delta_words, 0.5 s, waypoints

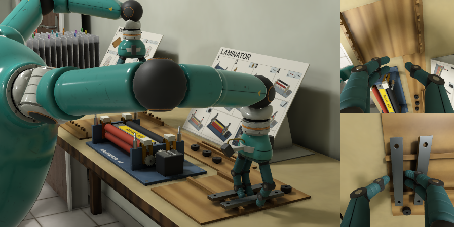R 183 479 1171, 0 100 0, -50 0 87, 32, tips 0 -25 146, 12 24 146, -12 24 146. L -124 355 1819, -1 100 0, 97 1 24, 32, tips 0 25 145, 12 -24 147, -12 -24 147. Base. Camera 1308, 0 24 97, 100 0 0

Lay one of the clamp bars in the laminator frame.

R right 0 close 28t500513498i500487498m500487498 L right 0 close 1t500500500i500501500m500501500 B500500500
